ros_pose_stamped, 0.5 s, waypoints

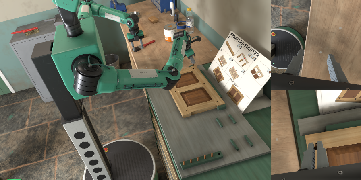R 683 154 979, 34 0 -94, 0 -100 1, 6. L 376 423 1028, 1 0 -100, 100 1 1, 50. Base. Camera 216 -1058 1870, 4 77 -64, 96 -19 -18
right_pose: {position: {x: 0.6831, y: 0.1537, z: 0.9790}, orientation: {x: 0.985, y: 0.003, z: 0.172, w: 0.003}}
right_gripper: {position: 0.0063}
left_pose: {position: {x: 0.3759, y: 0.4231, z: 1.0280}, orientation: {x: 0.705, y: 0.709, z: 0.002, w: 0.001}}
left_gripper: {position: 0.0498}
base: {forward: 0.0000, left: 0.0000, turn_left: 0.000}

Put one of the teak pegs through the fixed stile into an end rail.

right_pose: {position: {x: 0.6829, y: 0.1539, z: 0.9495}, orientation: {x: 0.985, y: 0.002, z: 0.170, w: -0.003}}
right_gripper: {position: 0.0003}
left_pose: {position: {x: 0.3759, y: 0.4234, z: 1.0275}, orientation: {x: 0.705, y: 0.709, z: 0.004, w: 0.001}}
base: {forward: 0.0000, left: 0.0001, turn_left: 0.000}
